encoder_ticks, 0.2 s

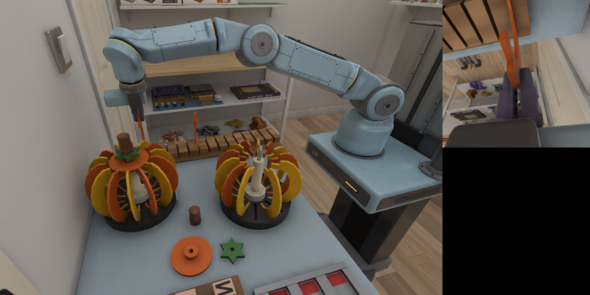R joints 15 64 19 34 -57 99 -123, 755 -153 993, 0 -15 -99, 100 -1 1, 4. Torso joints 524. Camera 705 519 1311, -24 -79 -56, -96 28 1
2220,2773,2265,2439,1405,3180,645,4,524

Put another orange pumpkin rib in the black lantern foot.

2210,2733,2251,2458,1407,3218,686,0,524
